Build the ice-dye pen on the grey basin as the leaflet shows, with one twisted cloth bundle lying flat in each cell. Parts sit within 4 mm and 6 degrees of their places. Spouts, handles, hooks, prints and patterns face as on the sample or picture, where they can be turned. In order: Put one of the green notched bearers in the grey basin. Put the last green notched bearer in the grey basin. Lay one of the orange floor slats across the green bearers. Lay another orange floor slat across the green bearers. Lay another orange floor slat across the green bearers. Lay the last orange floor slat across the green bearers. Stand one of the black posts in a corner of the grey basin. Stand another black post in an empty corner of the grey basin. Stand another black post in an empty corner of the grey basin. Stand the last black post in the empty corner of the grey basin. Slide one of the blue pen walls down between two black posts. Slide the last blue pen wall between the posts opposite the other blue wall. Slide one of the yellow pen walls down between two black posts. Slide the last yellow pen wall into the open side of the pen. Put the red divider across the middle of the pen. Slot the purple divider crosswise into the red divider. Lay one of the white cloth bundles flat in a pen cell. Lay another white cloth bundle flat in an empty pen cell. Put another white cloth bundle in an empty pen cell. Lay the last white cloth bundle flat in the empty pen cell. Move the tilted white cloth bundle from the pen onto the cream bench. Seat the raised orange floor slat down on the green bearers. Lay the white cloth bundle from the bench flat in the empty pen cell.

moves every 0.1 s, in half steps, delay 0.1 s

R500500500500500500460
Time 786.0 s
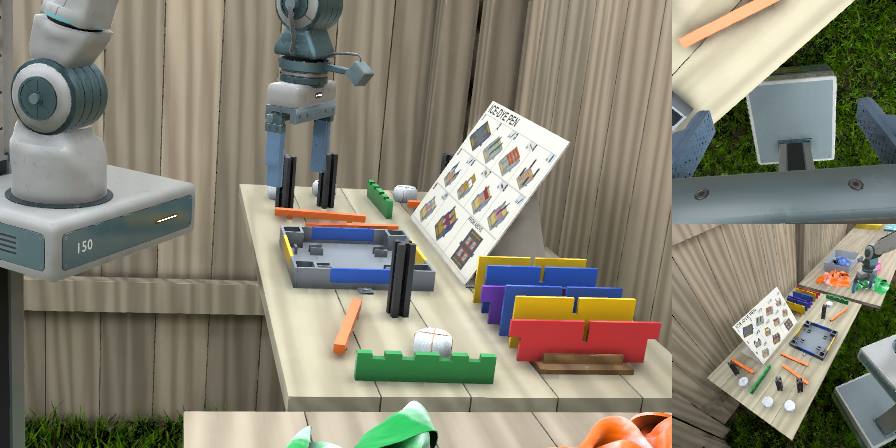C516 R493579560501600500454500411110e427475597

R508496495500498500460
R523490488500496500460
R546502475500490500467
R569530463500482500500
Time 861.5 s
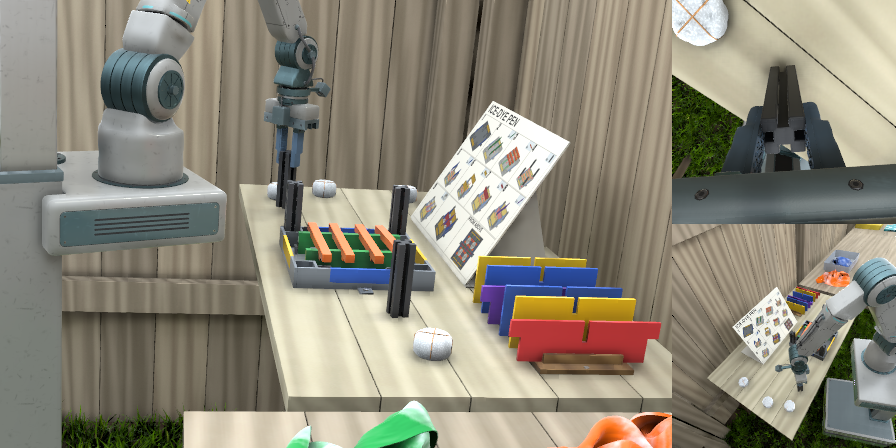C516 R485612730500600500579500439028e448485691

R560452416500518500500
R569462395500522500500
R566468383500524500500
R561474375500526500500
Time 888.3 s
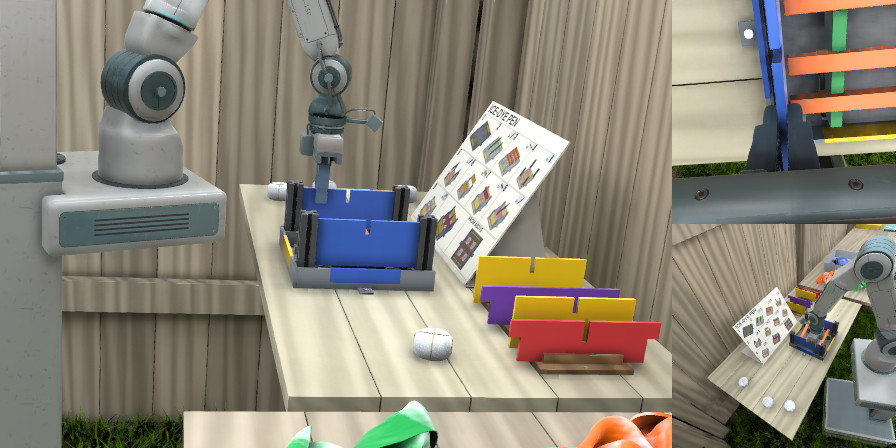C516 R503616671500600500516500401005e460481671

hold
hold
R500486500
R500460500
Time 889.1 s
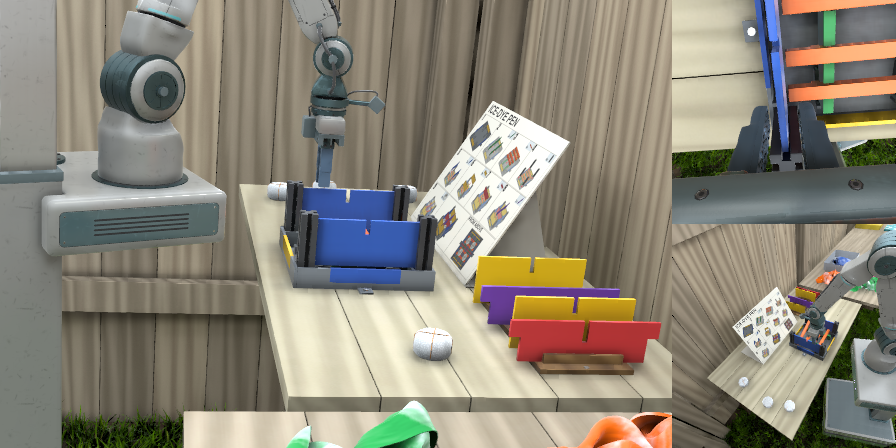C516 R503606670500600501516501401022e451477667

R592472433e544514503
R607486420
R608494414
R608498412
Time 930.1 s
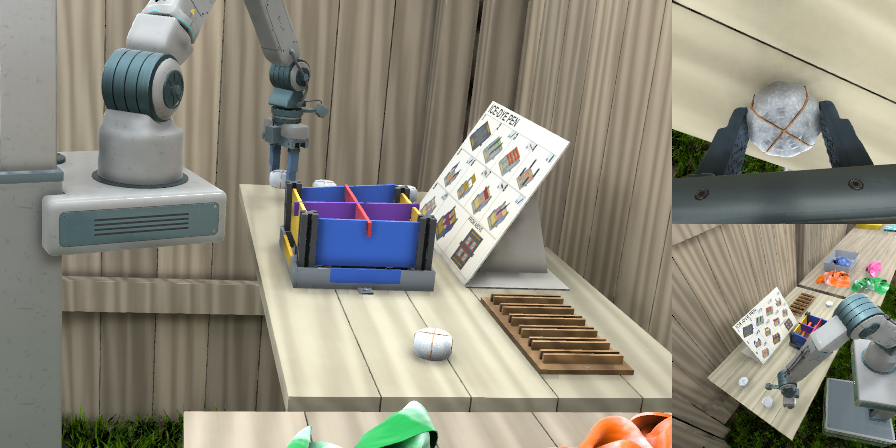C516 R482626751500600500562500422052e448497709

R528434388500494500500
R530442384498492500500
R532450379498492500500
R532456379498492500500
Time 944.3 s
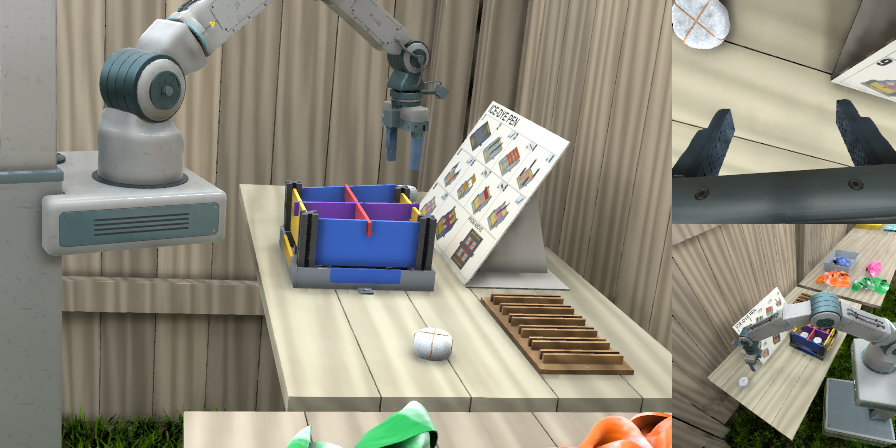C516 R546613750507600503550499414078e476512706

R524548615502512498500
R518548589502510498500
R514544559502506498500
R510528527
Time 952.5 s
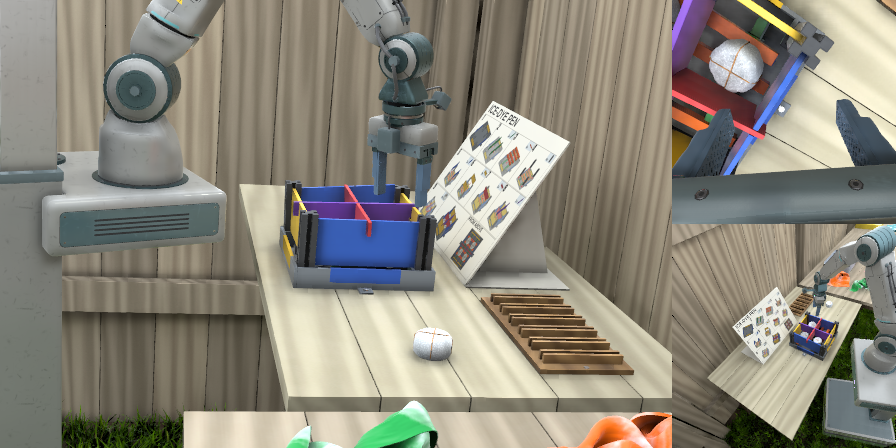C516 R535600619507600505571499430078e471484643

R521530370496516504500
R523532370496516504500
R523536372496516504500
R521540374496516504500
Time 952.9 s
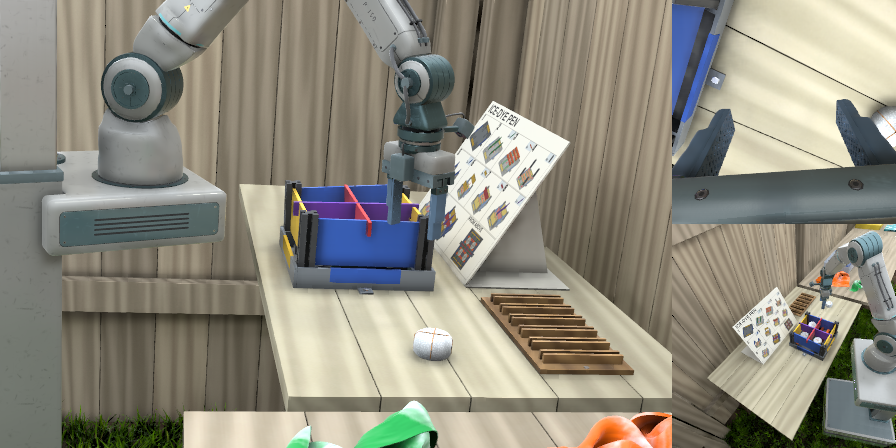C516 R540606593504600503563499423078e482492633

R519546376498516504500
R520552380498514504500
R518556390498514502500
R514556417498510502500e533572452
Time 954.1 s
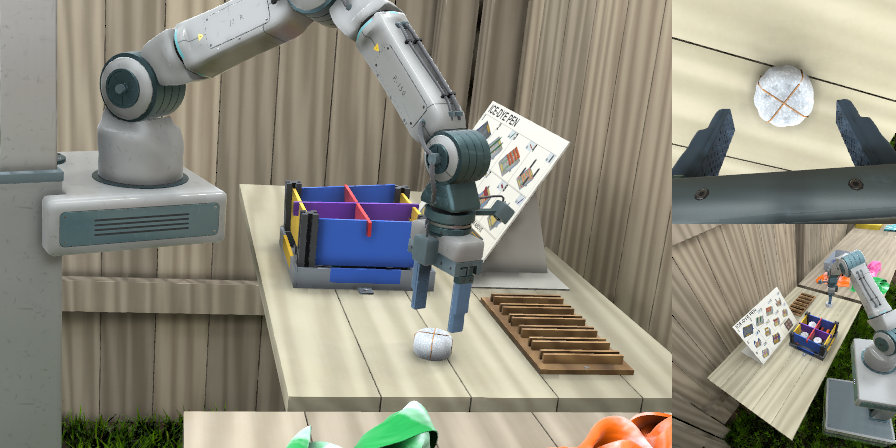C516 R546625556500600500550500413078e497518611

R502556502
R500548502
R500530502500500500500
hold
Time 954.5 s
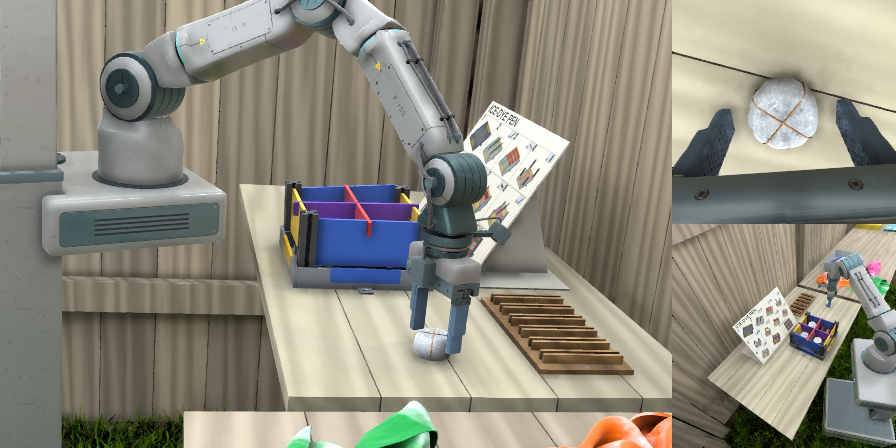C516 R546634556501600500549500413078e499523609

hold
hold
hold
R500500500500500500460
R500500500500500500460
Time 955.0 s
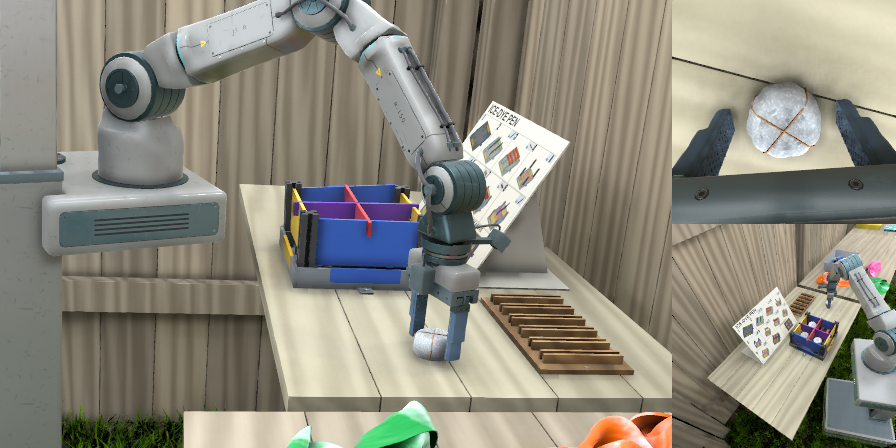C516 R546636556500600500549500413078e500524609

R500500500500500500460
R500500500500500500490
R500496500500500500490
R500476500500500500490
R496450506
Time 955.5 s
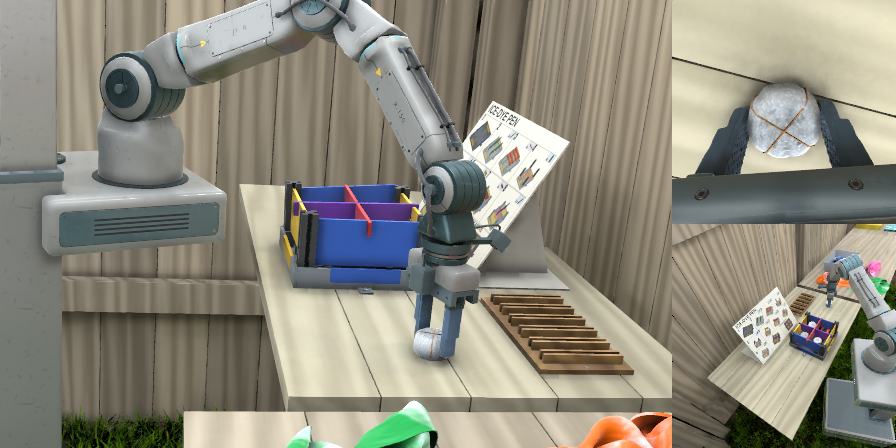C516 R546635556500600500549500413052e500524609

R488426527500496500500
R478414552500492500500
R465418577500488500500
R455428593500486500500
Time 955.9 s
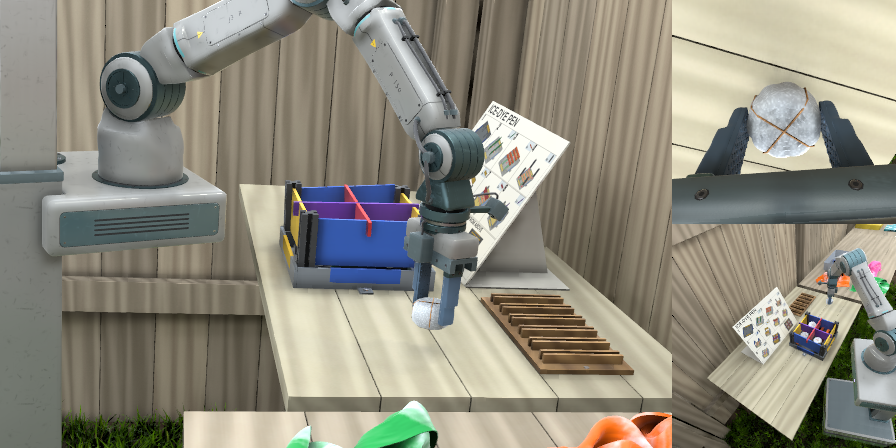C516 R544623561501600500551500414052e495513614

R449444606500486500500e449416572
R450452610500486500500e447424572
R448462614502486500500e443432566
R446468612502484500500e438438561
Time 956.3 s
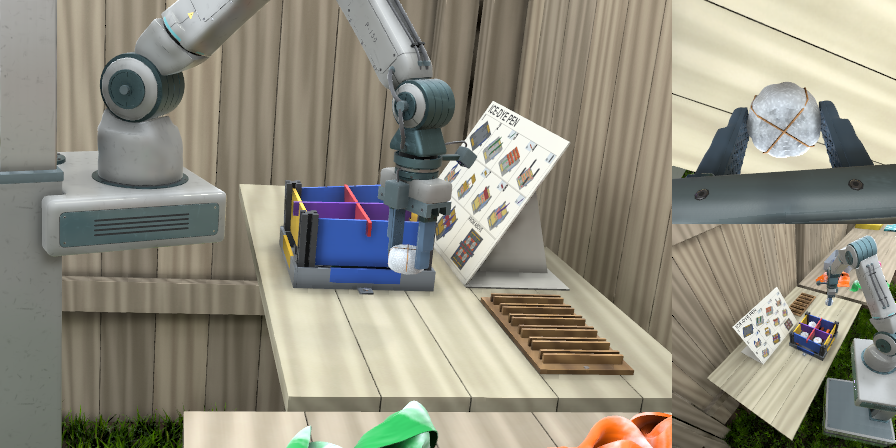C516 R535611581502600500559499419052e485496628

R446474614502484500500
R446476614500484500500
R446478616500486500500
R446482614500486500500
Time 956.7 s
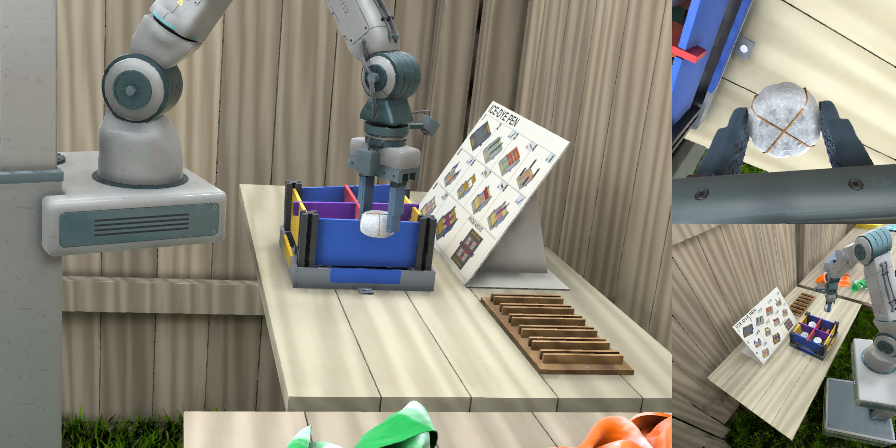C516 R524605603502600500567499426052e472484639

R448490612502488500500
R451500606502488500500
R460512583
R472520558500494500500
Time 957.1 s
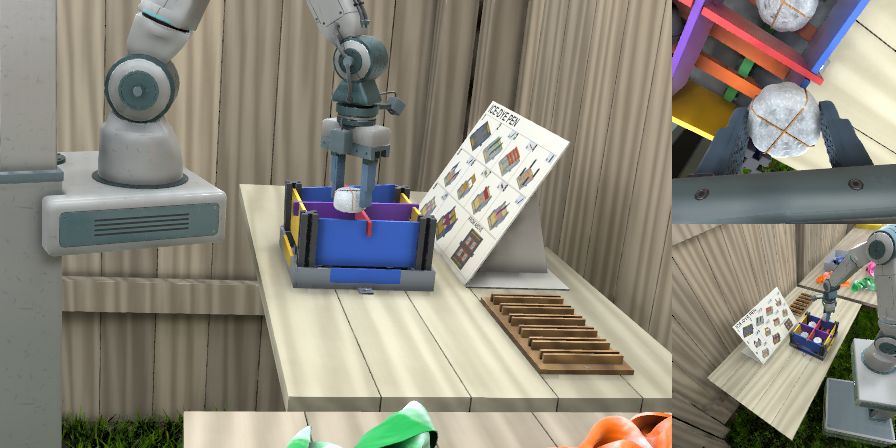C516 R514603626503600501574498432052e459478647

R486516529
hold
R500500500
hold
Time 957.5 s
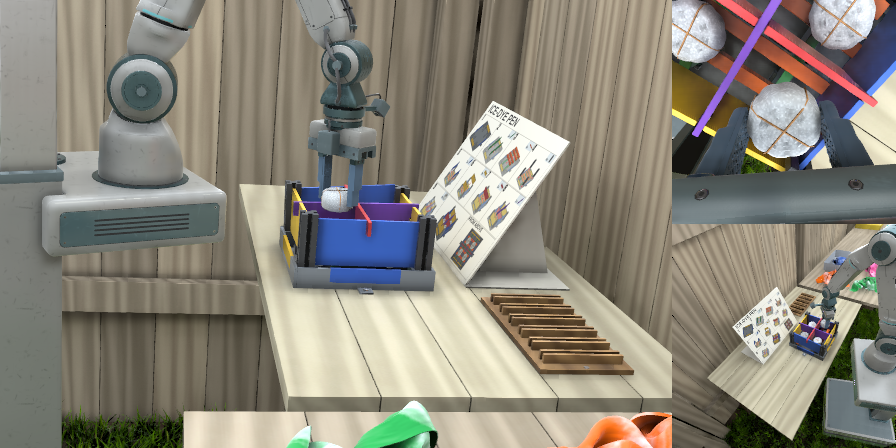C516 R510606634503600501575498434052e458477649

hold
R500518500
R498536500
R498552500
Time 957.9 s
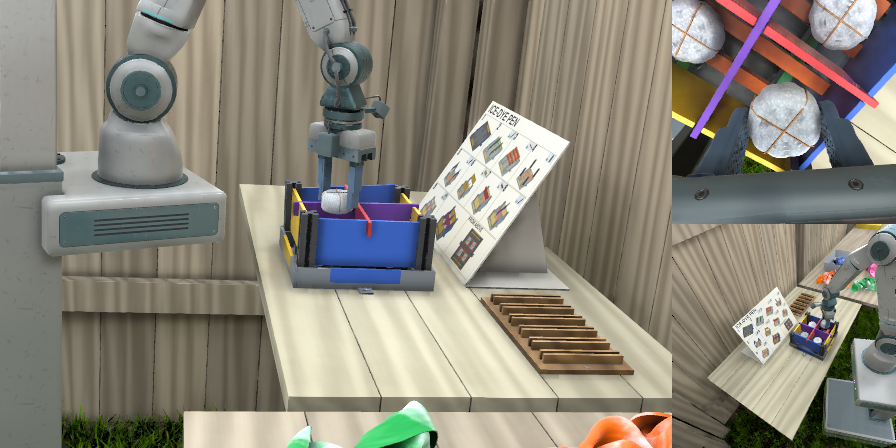C516 R510608633503600501575498434052e459477649

R498556498
R498554500
R500546500
R502534500
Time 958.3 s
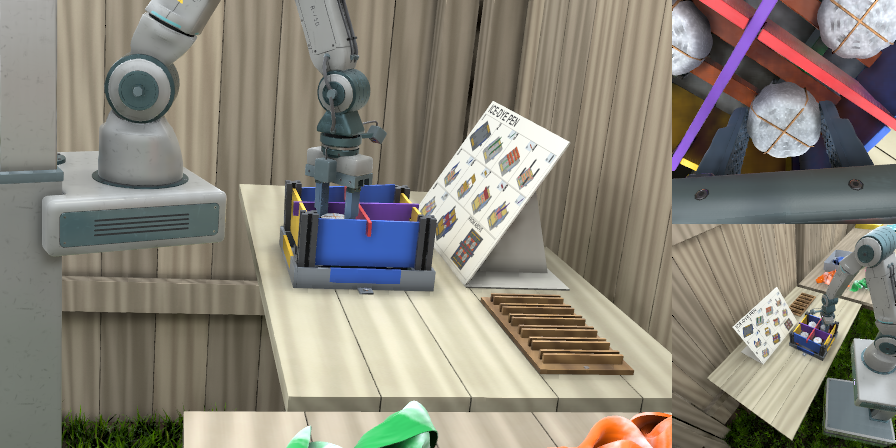C516 R510619633503600501575498434052e468482648

R500524500
R500514500
hold
R500502500
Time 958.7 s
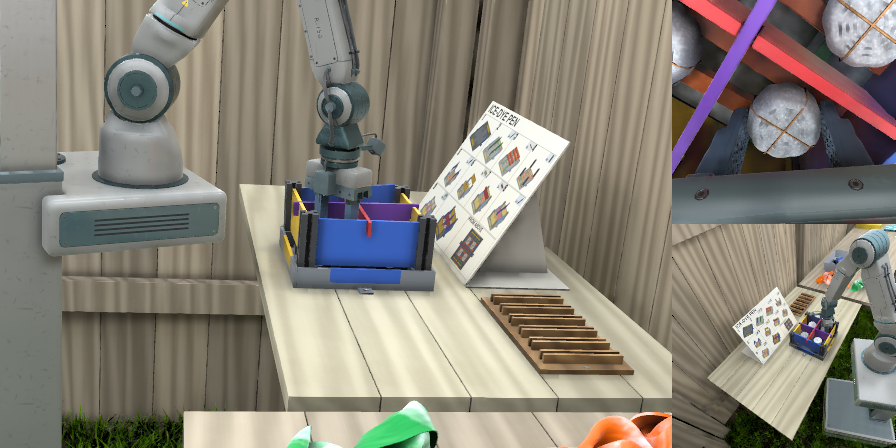C516 R510623633503600501575498434052e473485647

hold
hold
R500502500500500500510
R500502500500500500507
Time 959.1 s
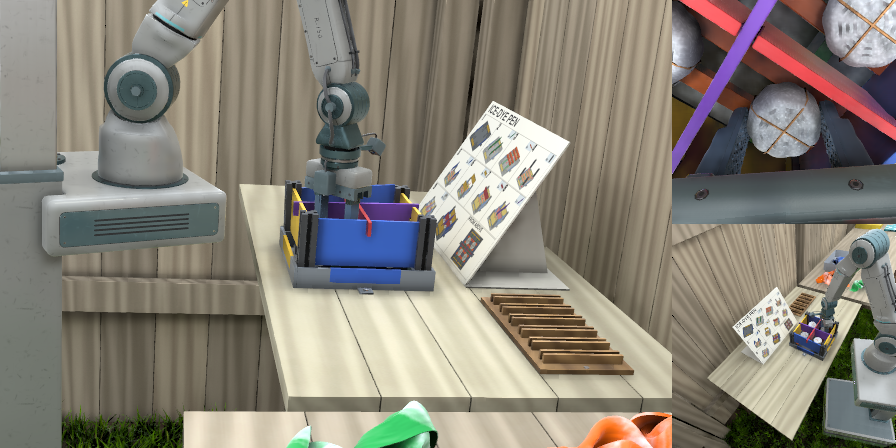C516 R510623633503600501575498434053e473485647

hold
hold
R500488500
R500470500
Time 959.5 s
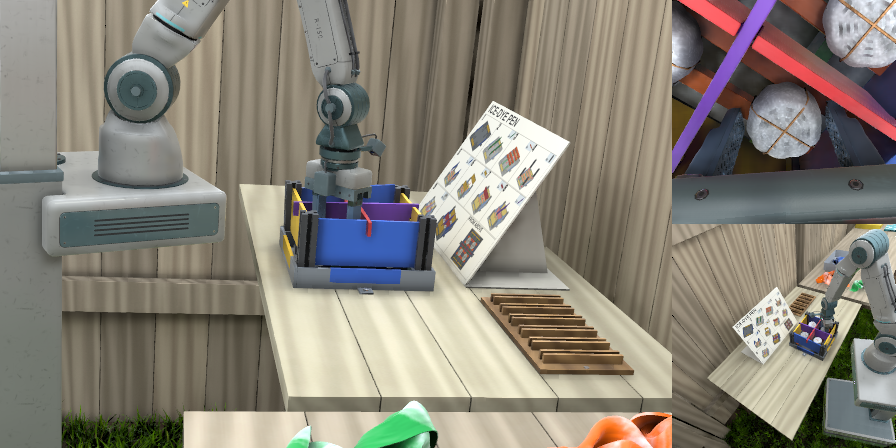C516 R510623633503600501575498434062e474485647

R500444500
R500420500
R500404500
R500400500
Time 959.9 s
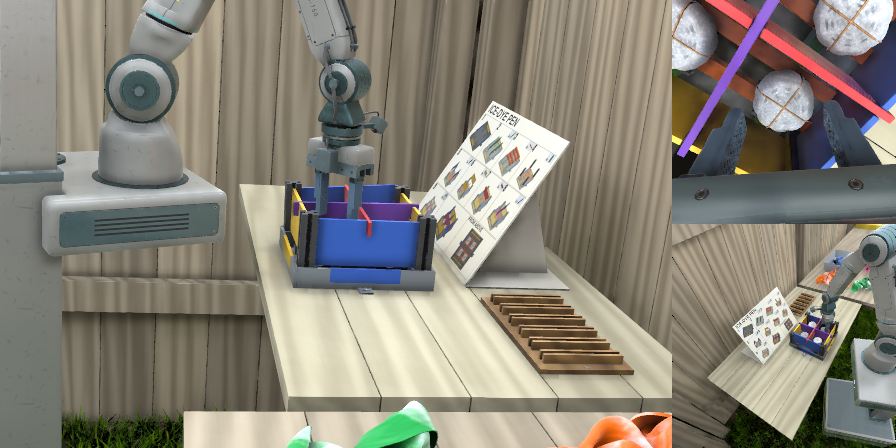C516 R510611633503600501575498434059e465480649

R500410500500500500540
R502428500500500500540
R500454500500500502540
R500480498500500502512
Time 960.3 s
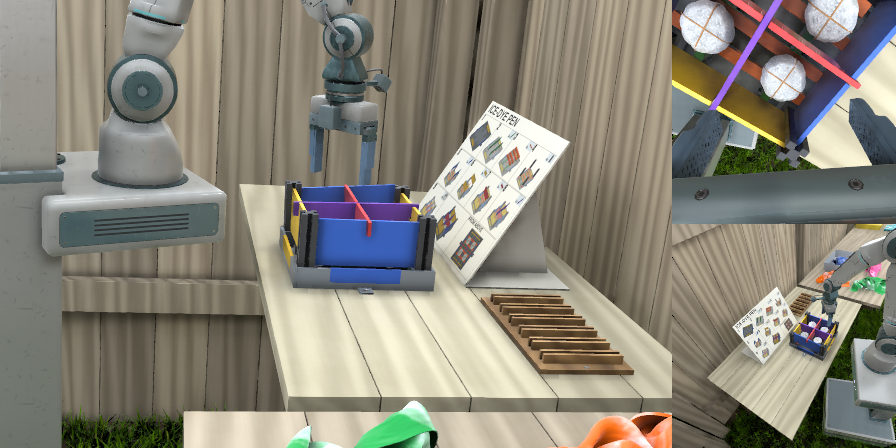C516 R510594633503600501575498434108e448474649

hold
hold
hold
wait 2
R504486502500512500500
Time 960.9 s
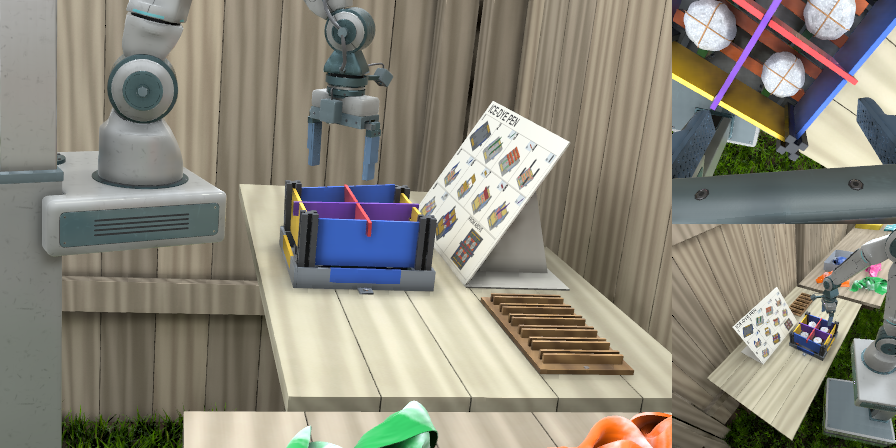C516 R510593633502600501575499434110e447473648

R510474503500526500500
R526474504500542500500
R542488505500556502460
R551506506500566502460
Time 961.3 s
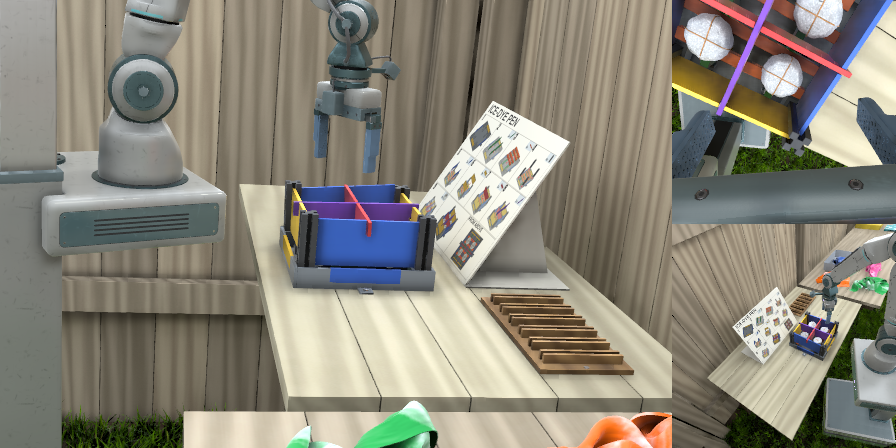C516 R512589634503600501564499423110e446473649

R549516507500568502478
R545524507500568500500
R545528507502570500500e556522528
R541532507502570500500
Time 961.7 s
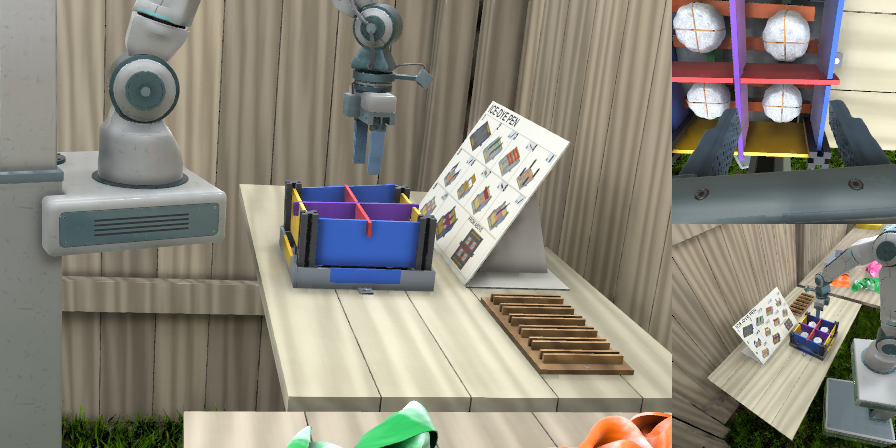C516 R521591635502600500523500403068e455476652

R536536505502570500500
R532540504500568500500
R528544504500564500500
R520542503500552500500
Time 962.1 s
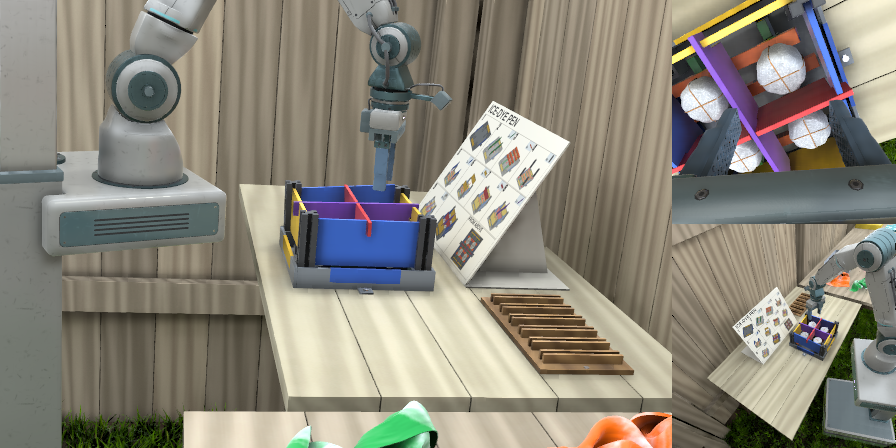C516 R529598636502600501475501403068e466481658

R510536501502538500500
R504522500502522500500
hold
hold
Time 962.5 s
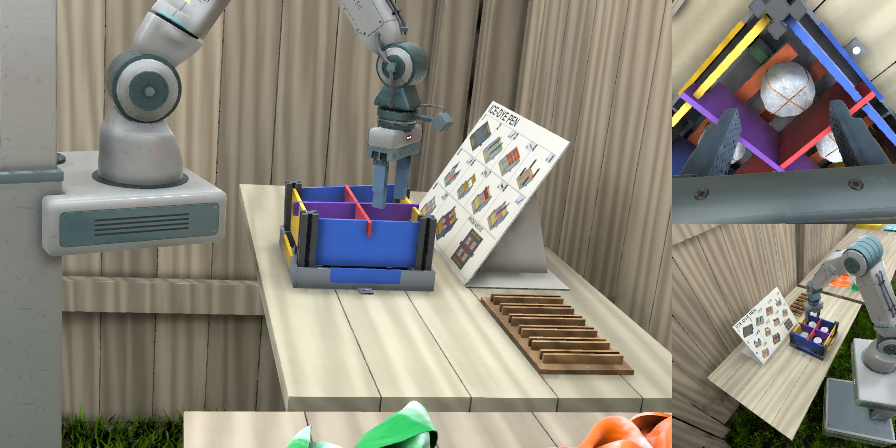C516 R532606636502600501449502414068e473486660

hold
R500500500
R500502500500498500496
R500512500500496500500
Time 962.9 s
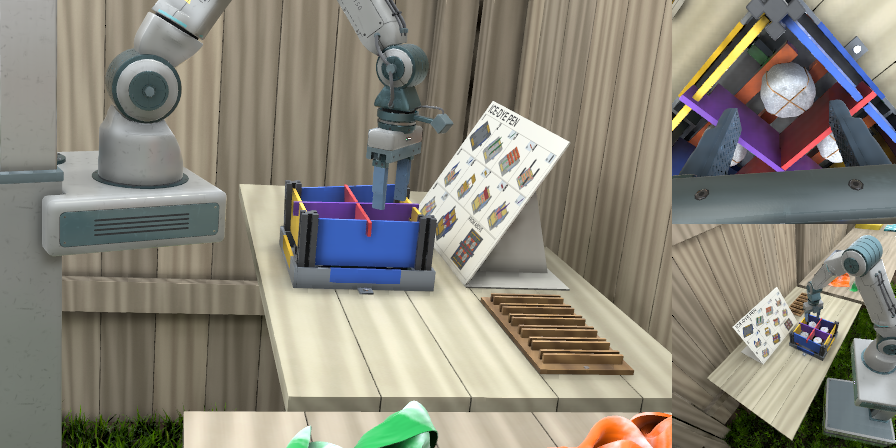C516 R532606636502600501448502414068e473486660

R498522500498494500500
R498532500498494500500
R500536500
R500540498
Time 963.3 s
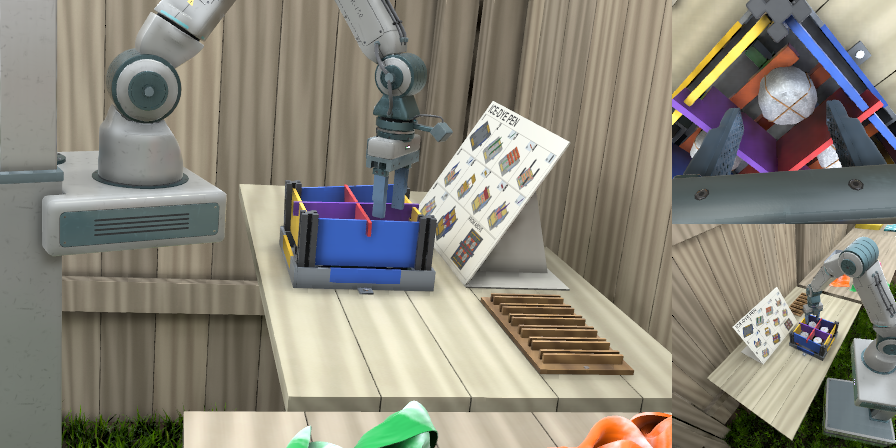C516 R532610636502600500452501413064e475487661

R500538500
R498534500
R500532500
R500530500
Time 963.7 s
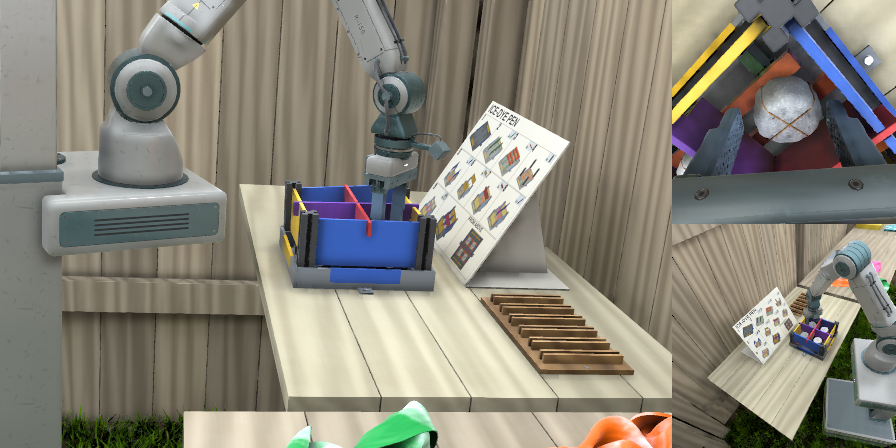C516 R532618637502600500452501413064e480491660

R500526500
R500516502
hold
hold
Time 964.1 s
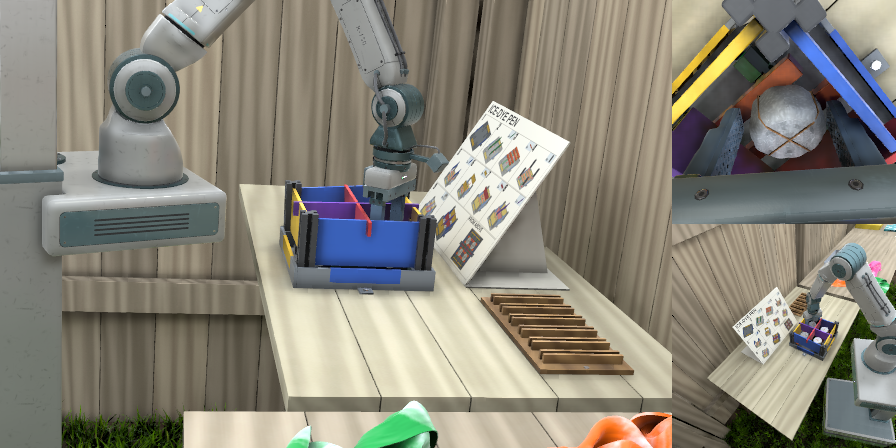C516 R532622636502600500452501413064e484493659

hold
R500500500500500500460
R500500500500500500460
R500500500500500500460
R500500500500500500490
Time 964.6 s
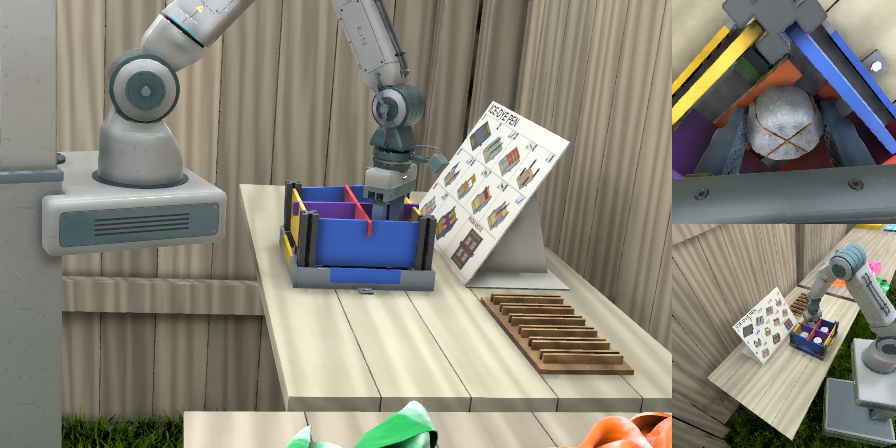C516 R532622636502600500452501413054e484493659

R500496500500500500490
R500474500500500500490
R500446500
R500414500
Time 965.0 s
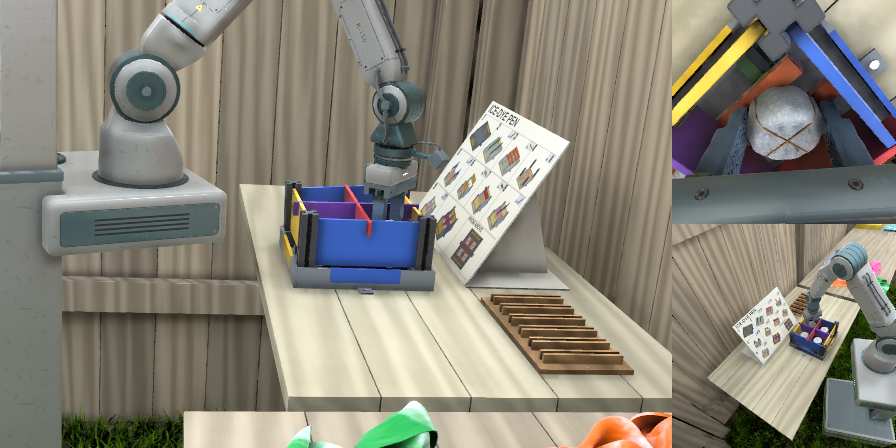C516 R532619636502600500452501412054e483492660

R500398496
R501404484502500502500
R502428466502500506500
R509466431505498510500
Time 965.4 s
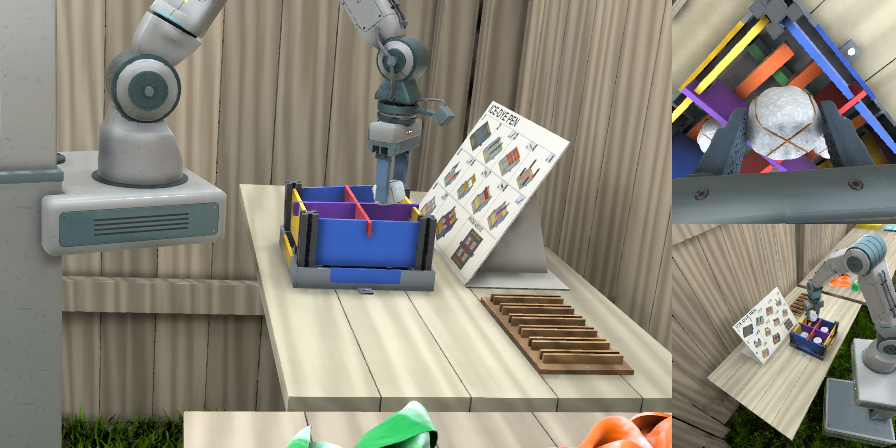C516 R532601635501600501452502412054e471484660

R513500401507498514500
R512532383509498517500
R512552383509498517500
R509574397507498518500e592576443
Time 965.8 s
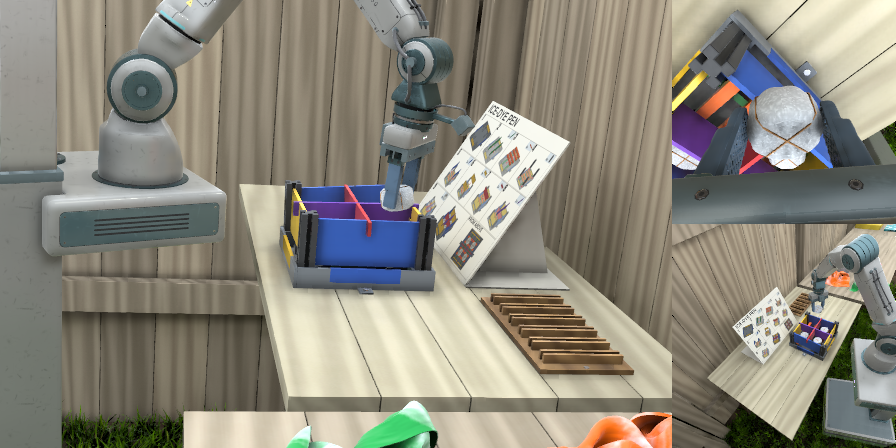C516 R534602615491599506453501412054e478488651

R506590411507498518500e588586444
R503606434507498516500e580592446
R503608454507498514500
R500594476505500510500
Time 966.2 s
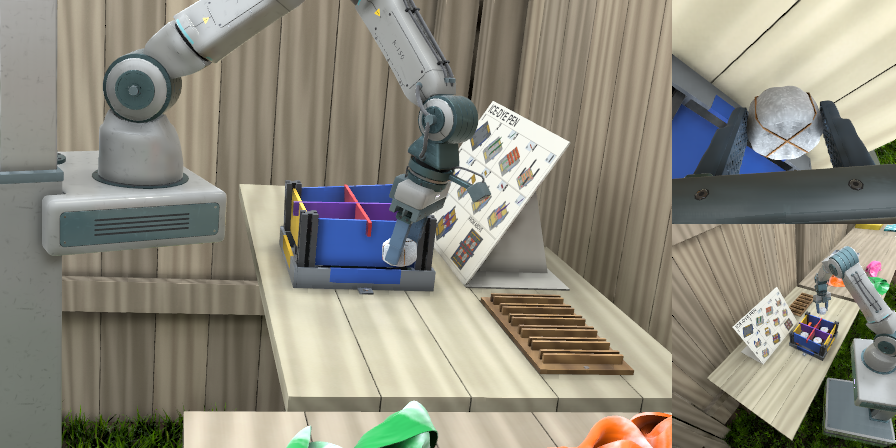C516 R535620599479597511454500411054e496505640

R499572488502500506500
R500540496
hold
R500500502500500500500
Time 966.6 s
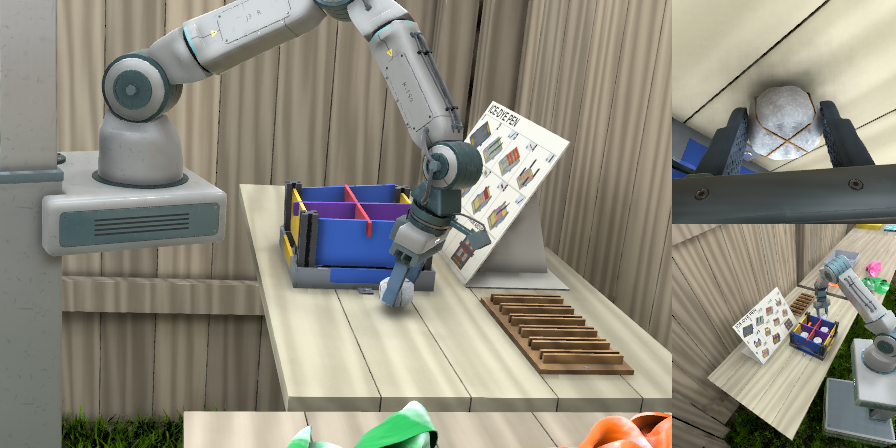C516 R535633596475596513454500411054e504517634

hold
hold
hold
R500510500
R500522500
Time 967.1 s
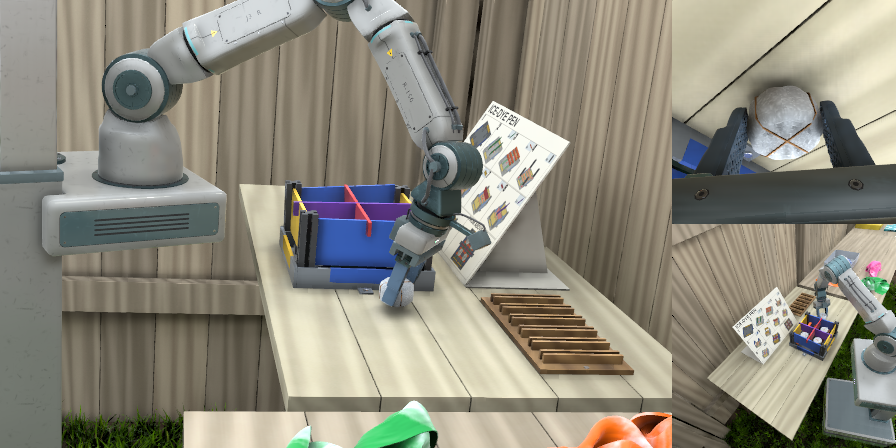C516 R535633596475596513454500411054e504517634

R500526500
R500520500
hold
hold
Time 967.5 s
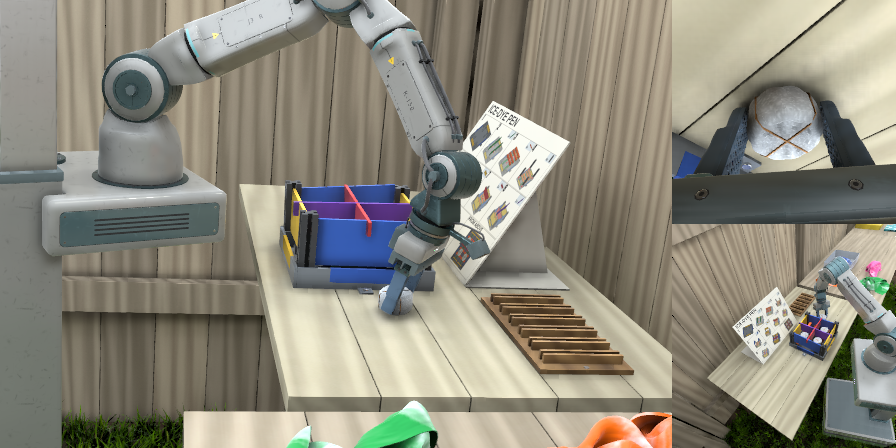C516 R535636596475596513454500411054e505519633

R500508500500500500516
hold
hold
hold
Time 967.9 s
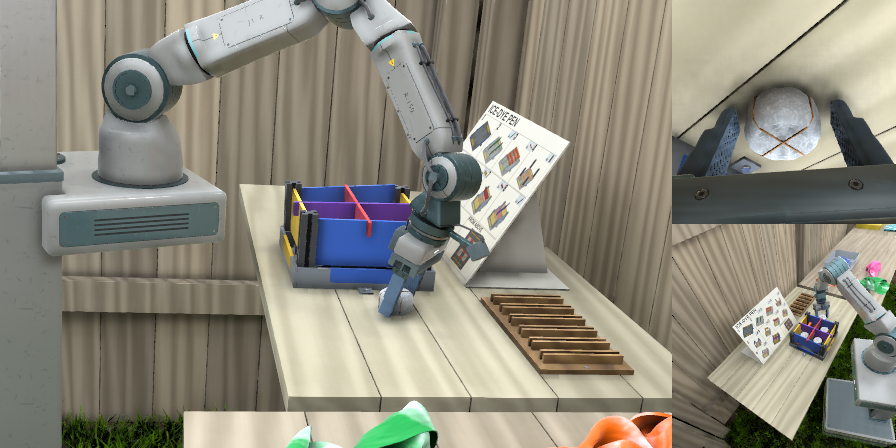C516 R535638596475596513454499411070e506520634

R500494500
R500474500
R500446500500500500460
R500410500500500500460
